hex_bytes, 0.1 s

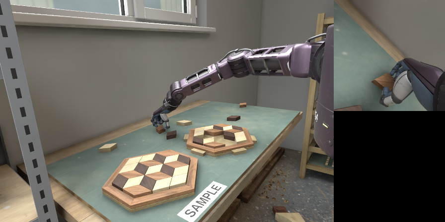R -47 335 937, 0 100 0, -78 0 62, 21, tips 13 15 91, 14 61 92, 5 36 62, -8 34 55, -18 33 50. Base. Camera 359, -1 26 97, 100 5 0

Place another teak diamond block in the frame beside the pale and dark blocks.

7FD7FB7BE800800800EF080680D8028087EF7FC800800800800800800800800800800800800
